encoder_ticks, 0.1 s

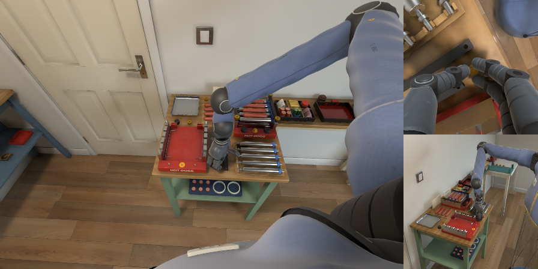R joints 93 46 -125 128 -63 -18 45, 519 -248 25, 0 -1 -100, -53 85 0, 2, tips 0 -13 176, 15 11 178, -15 13 178. Torso joints 793. Base. Head -19 51. Camera 129 -32 783, 59 -20 -78, -33 -94 0
3109,2576,631,3509,1331,1847,2565,2,0,-13,176,15,11,178,-15,13,178,793,0,0,2048,1831,2626

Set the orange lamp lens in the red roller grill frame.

3136,2584,645,3530,1307,1871,2583,0,0,-5,173,15,6,176,-15,7,176,793,0,0,2048,1831,2626
